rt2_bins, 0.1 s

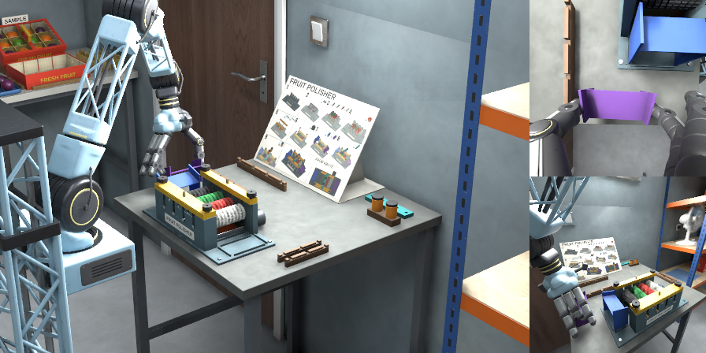R 567 275 75, -2 -28 -96, -100 6 0, 106, tips 0 -67 176, 30 113 166, 0 62 178, -30 112 168. Base. Camera -761 -1801 1104, 57 72 -40, 78 -62 0

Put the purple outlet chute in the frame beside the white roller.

0 129 126 138 128 128 113 102 128 128 128 128 126 130 128 128 128 128 129 128 128 128 128
